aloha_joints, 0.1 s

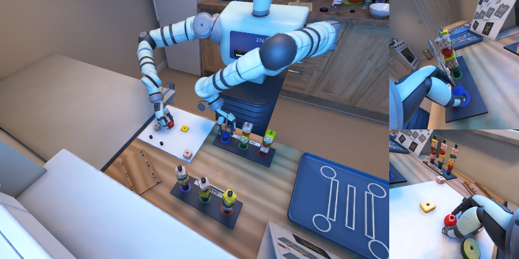R joints 41 76 -46 115 88 -43 46, 471 -213 29, -14 40 -91, 94 33 0, 19, tips 12 17 105, 12 61 105, 6 37 62. L joints 118 12 -113 96 -115 112 -4, 419 38 42, 42 12 -90, 27 -96 -1, 15, tips 13 -20 105, 13 -57 105, 5 -37 53. Torso joints 228. Base. Camera 857 199 634, -52 -38 -77, -51 86 -8
[2.055, 0.201, -1.972, 1.670, -2.003, 1.950, -0.064, 0.18, 0.013, -0.020, 0.105, 0.013, -0.057, 0.105, 0.005, -0.037, 0.053, 0.722, 1.326, -0.807, 2.008, 1.538, -0.757, 0.801, 0.24, 0.012, 0.017, 0.105, 0.012, 0.061, 0.105, 0.006, 0.037, 0.062, 0.228, 0.000, 0.000, 0.000]

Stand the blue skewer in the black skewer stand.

[2.055, 0.199, -1.970, 1.674, -2.003, 1.952, -0.060, 0.23, 0.013, -0.016, 0.105, 0.013, -0.061, 0.105, 0.005, -0.038, 0.053, 0.723, 1.326, -0.807, 2.008, 1.537, -0.757, 0.804, 0.15, 0.012, 0.022, 0.105, 0.012, 0.056, 0.105, 0.006, 0.036, 0.061, 0.228, 0.000, 0.000, 0.000]
